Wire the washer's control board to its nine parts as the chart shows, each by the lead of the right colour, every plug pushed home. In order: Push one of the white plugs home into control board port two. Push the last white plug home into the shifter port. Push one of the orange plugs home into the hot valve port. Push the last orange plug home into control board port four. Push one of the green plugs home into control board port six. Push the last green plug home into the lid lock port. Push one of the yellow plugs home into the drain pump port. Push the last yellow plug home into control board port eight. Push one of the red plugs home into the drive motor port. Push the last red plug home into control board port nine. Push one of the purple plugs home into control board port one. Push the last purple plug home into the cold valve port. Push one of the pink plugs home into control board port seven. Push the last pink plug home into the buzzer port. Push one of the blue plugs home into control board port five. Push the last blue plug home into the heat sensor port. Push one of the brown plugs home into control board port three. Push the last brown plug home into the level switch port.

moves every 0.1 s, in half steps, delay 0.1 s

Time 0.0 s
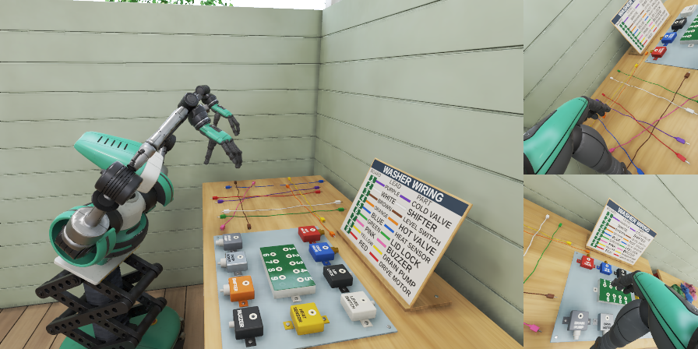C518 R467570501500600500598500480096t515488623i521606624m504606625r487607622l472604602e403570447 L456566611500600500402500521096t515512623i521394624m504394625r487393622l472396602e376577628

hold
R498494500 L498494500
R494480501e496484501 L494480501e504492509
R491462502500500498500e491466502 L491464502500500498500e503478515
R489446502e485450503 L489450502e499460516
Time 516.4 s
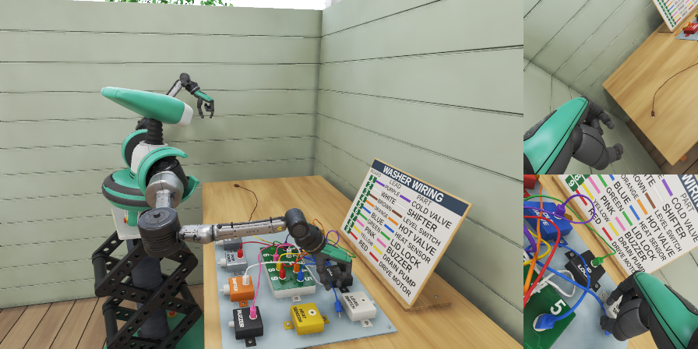C518 R550632422507598484592500539009t515531624i515564626m507544574r490540566l479539559e441589415 L426552662500600500400500502016t515475624i516432625m507457574r490460565l479461560e348565650

hold
hold
hold
R500504498
R502510498
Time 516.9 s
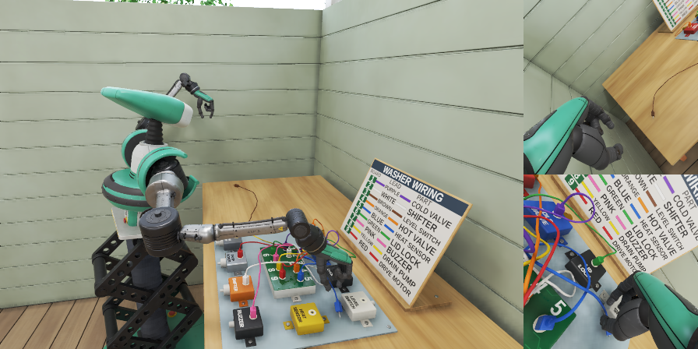C518 R549632421507598484592500539009t515531624i515564626m507544574r490540566l479539559e441589415 L426552662500600500400500502016t515475624i516432625m507457574r490460565l479461560e348565650

R500514498
R500512500
hold
hold
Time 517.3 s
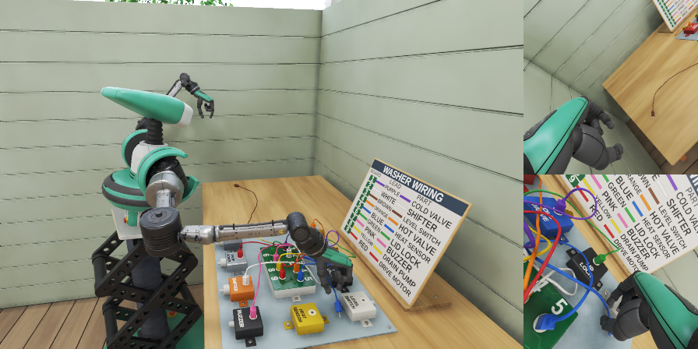C518 R550635421507598484592500539009t515531624i515564626m507544574r490540566l479539559e441589415 L426552662500600500400500502016t515475624i516432625m507457574r490460565l479461560e348565650

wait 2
Rt500502500i500496500
Rt500504500i500494500
Ri501493500
Rt500504500i501493500
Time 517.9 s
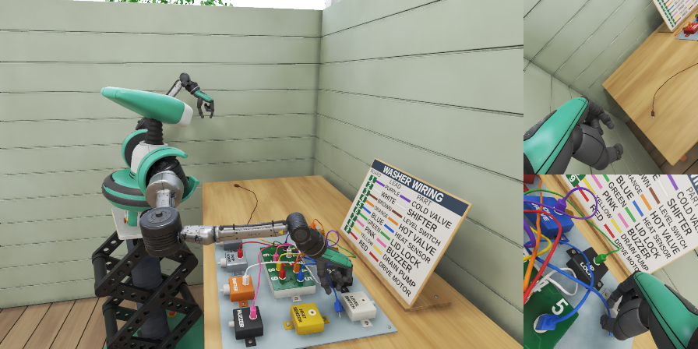C518 R550635421507598484592500539004t515533624i515560626m507544574r490540566l479539559e441589415 L426552662500600500400500502016t515475624i516432625m507457574r490460565l479461560e348565650

Rt500504500i501493499
Rt500504500i501493499
Rt500504500
Rt500504500i500496499
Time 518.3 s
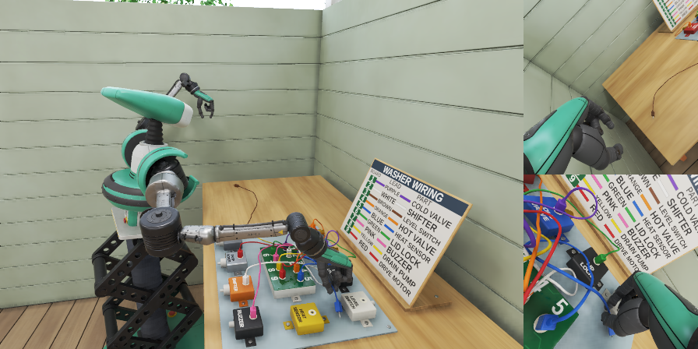C518 R550635421507598484592500539000t515537624i516553626m507544574r490540566l479539559e441589415 L426552662500600500400500502016t515475624i516432625m507457574r490460565l479461560e348565650

Rt500505500i501495499
Rt500506500
Rt500507500
Ri500498499
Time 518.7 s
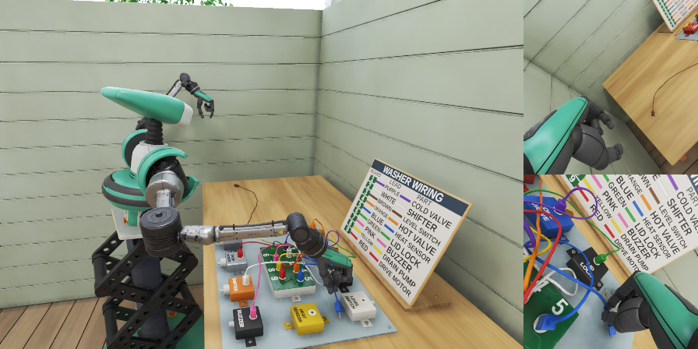C518 R550635421507598484592500539000t515539626i517553626m507544574r490540566l479539559e441589415 L426552662500600500400500502016t515475624i516432625m507457574r490460565l479461560e348565650

Rt501507498i501493498r500500499
Rt501512495i502487495m500500497r500500497l500500497
Rt501513496i502484495
Ri502486495m500500497r500500497
